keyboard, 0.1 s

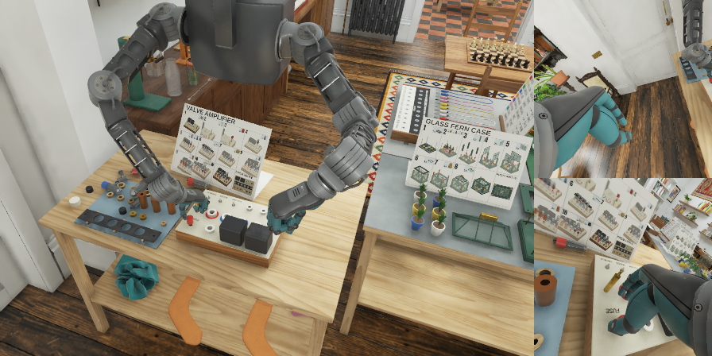R -235 1025 1042, -1 100 3, 77 -1 64, 49, tips 18 11 125, 24 74 125, 6 75 125, -10 40 66. L 54 647 611, -5 100 0, 98 5 18, 4, tips 15 -33 124, 16 -61 125, 7 -43 74, -10 -40 66. Base. Camera 1936, 2 63 77, 100 -3 0

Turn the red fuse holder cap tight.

R> d5 s1 x11 thumb -1 2 0
